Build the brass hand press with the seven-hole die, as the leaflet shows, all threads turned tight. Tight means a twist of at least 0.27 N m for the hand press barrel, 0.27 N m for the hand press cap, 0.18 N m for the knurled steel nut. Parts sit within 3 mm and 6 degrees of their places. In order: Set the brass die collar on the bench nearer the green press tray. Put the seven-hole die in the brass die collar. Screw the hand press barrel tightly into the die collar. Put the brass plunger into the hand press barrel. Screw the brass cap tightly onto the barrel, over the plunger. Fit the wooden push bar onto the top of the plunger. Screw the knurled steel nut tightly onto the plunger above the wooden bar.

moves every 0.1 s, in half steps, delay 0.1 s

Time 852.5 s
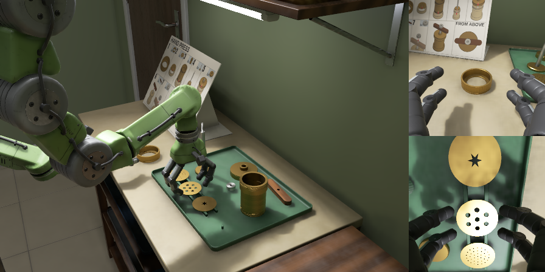C529 R488668484500600500412500453060t518462639i518538639m482538639r482462639e438608426 L438657523576520562563500422095t518555646i518444647m482445647r482555647e324606484

R500508500
hold
hold
hold
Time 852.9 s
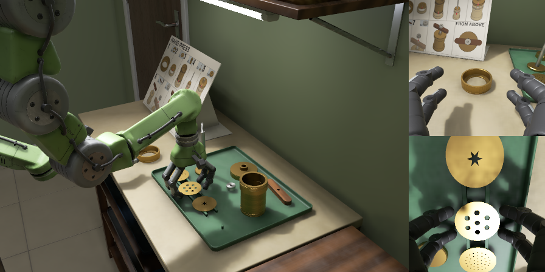C529 R488670484500600500412500452060t518462639i518538639m482538639r482462639e438608426 L438657523576520562563500422095t518555646i518444647m482445647r482555647e324606483

Rt500504495i500495493m500495493r500505493
R498500499t500505492
Ri500495493m500495493r500505493
Ri500496497m500496497r500504497
R498500499i500495499m500495499r500505499
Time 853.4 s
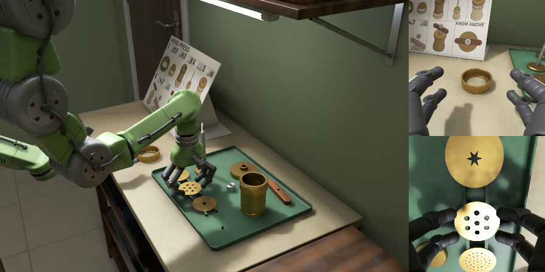C529 R488670484500600500412500452049t518467631i518532631m482532631r482467631e438608426 L438657523576520562563500422095t518555646i518444647m482445647r482555647e324606483

Rt500501500i500501500m500500499r500501500
Rt500502500i500501500m500501500
Rt500501502i500498499m500498499r500503499
Rt500504502i500491498m500492498r500508498
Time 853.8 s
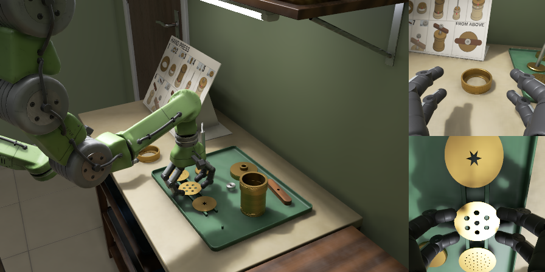C529 R488670484500600500412500452049t518467632i518533631m482533631r482468631e437608426 L438657523576520562563500422095t518555646i518444647m482445647r482555647e324606483

Rt500507500i500486496m500486496r500513496
Rt500509498i500485495m500485495r500515495
hold
Ri500486495
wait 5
R500490497
R500480497
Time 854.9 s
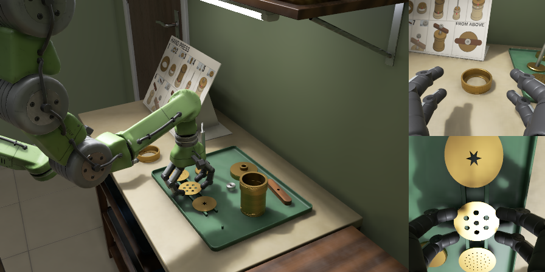C529 R488670484500600500412500452048t519468634i518532631m482532631r482467632e437608426 L438657523576520562563500422095t518555646i518444647m482445647r482555647e324606483

R500470500
R500466500
R498464499
R500464500
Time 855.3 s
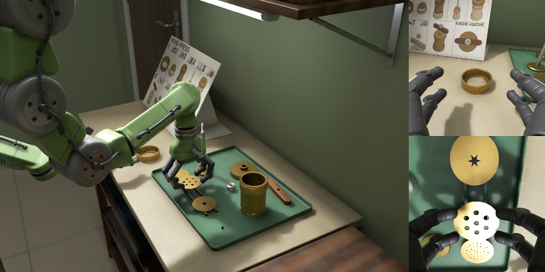C529 R488663484501600500412501453048t519468634i518532631m482532631r482467632e437607426 L438657523576520562563500422095t518555646i518444647m482445647r482555647e324606483

R500476500
hold
hold
hold
R486494510500496500500
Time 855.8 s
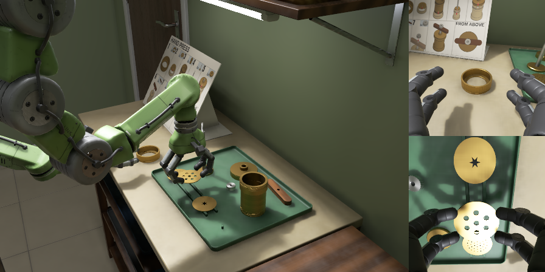C529 R488660484500600500412500453048t519468634i518532631m482532631r482467632e438607426 L438657523576520562563500422095t518555646i518444647m482445647r482555647e324606484

R471488524500490500500
R454482541500484500500
R444476559500478500500
R444472583500474500500
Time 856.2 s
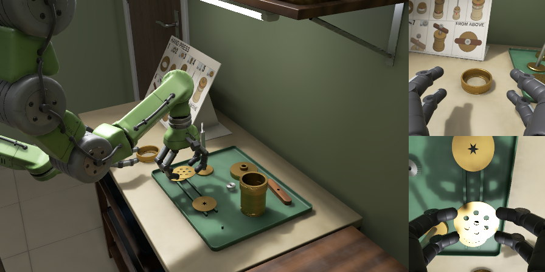C529 R483658489501600500415500447048t519468634i518532631m482532631r482467632e438606427 L438657522576520562563500422095t518555646i518444647m482445647r482555647e324606484

R452468603502470501500
R463468613500468503500
R469470618500468503500
R458478612502470501500
